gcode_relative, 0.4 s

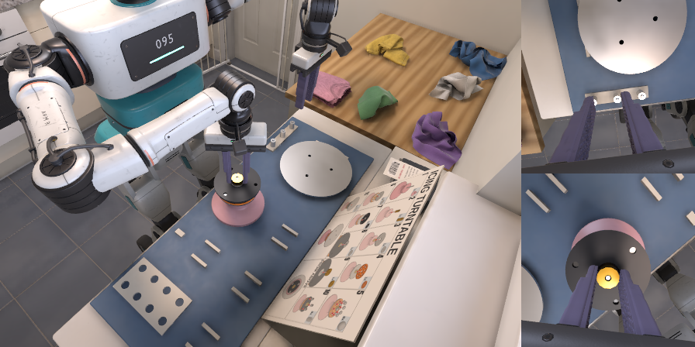R 404 -39 136, 0 0 -100, -76 -65 0, 29. L 380 269 185, 0 0 -100, 6 -100 0, 36. Base. Camera 735 -376 746, -38 49 -78, 76 65 4

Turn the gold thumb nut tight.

T1 G91 G1 X0.0 Y0.0 Z0.0 A0.0 B0.0 C-42.0 S20.7
